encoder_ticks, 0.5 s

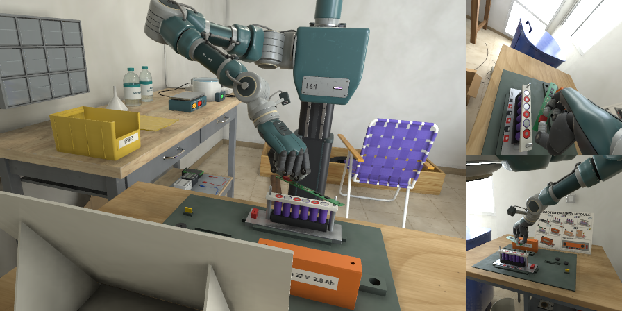R joints 109 47 -127 124 68 -26 27, 446 -33 954, 4 3 -100, 49 87 5, 5, tips 18 32 106, 18 59 108, 6 44 65, -10 42 58, -21 41 52. Torso joints 721. Base. Camera 1102 28 1250, -90 -26 -35, -29 96 4
3286,2581,598,3453,2825,1752,2352,5,18,32,106,18,59,108,6,44,65,-10,42,58,-21,41,52,721,0,0,2048

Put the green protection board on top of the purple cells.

3201,2644,711,3373,3322,1659,1645,2,18,32,106,19,56,106,6,44,67,-10,42,59,-21,41,54,722,0,0,2048
